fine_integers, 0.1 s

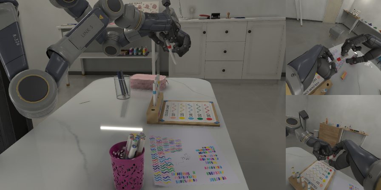R 495 64 309, 25 58 -77, 88 20 44, 17, tips 15 30 124, 24 62 125, 6 62 125, -10 40 66, -21 39 59. L 510 91 264, -40 -74 -54, -90 43 8, 1, tips 16 -35 106, 18 -55 109, 7 -45 64, -10 -43 57, -22 -42 52. Base. Camera 550 -766 404, -16 93 -33, 99 15 -3
49542,6414,30949,-16221,-23238,-9969,1687,1523,3030,12383,2370,6223,12511,646,6212,12502,-975,4022,6611,-2093,3876,5937,51036,9051,26375,12124,-18254,5652,61,1573,-3453,10643,1847,-5543,10901,666,-4485,6361,-981,-4252,5670,-2215,-4155,5180,0,0,0

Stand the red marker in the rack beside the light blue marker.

49546,6415,30954,-16221,-23238,-9969,1123,1520,3215,12381,2369,5823,12510,646,5764,12500,-969,4032,6659,-2066,3877,5939,51041,9058,26373,12124,-18254,5651,0,1671,-3980,10427,1943,-4945,10506,667,-4490,6313,-1008,-4280,5618,-2188,-4161,5194,2,4,0
